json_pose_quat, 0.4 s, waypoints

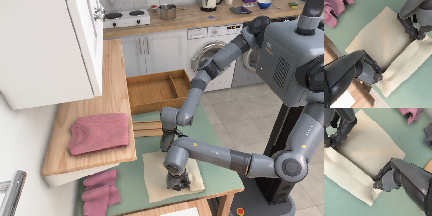R 536 42 848, -58 -5 -81, 81 7 -58, 0, tips 16 38 125, 24 50 125, 6 49 125, -14 43 56. L 535 211 851, -65 -2 -76, -75 19 64, 0, tips 17 -38 123, 24 -51 125, 6 -49 125, -14 -42 56. Base. Camera 681 720 1699, -9 -76 -64, -99 16 -5
{"right": {"position": [0.536, 0.042, 0.848], "rotation": [0.209, -0.643, -0.702, 0.225], "gripper": 0.000, "thumb": [0.016, 0.038, 0.125], "index": [0.024, 0.050, 0.125], "middle": [0.006, 0.049, 0.125], "ring": [-0.014, 0.043, 0.056]}, "left": {"position": [0.535, 0.211, 0.851], "rotation": [0.273, 0.597, -0.723, -0.215], "gripper": 0.000, "thumb": [0.017, -0.038, 0.123], "index": [0.024, -0.051, 0.125], "middle": [0.006, -0.049, 0.125], "ring": [-0.014, -0.042, 0.056]}, "base": [0.000, 0.000, 0.000]}

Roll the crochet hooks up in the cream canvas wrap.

{"right": {"position": [0.539, 0.043, 0.848], "rotation": [0.212, -0.642, -0.701, 0.227], "thumb": [0.020, 0.068, 0.112], "index": [0.023, 0.034, 0.118], "middle": [0.006, 0.036, 0.117], "ring": [-0.013, 0.042, 0.056]}, "left": {"position": [0.537, 0.212, 0.850], "rotation": [0.264, 0.599, -0.727, -0.206], "gripper": 0.001, "thumb": [0.020, -0.064, 0.112], "index": [0.023, -0.035, 0.118], "middle": [0.006, -0.037, 0.118], "ring": [-0.013, -0.042, 0.057]}}
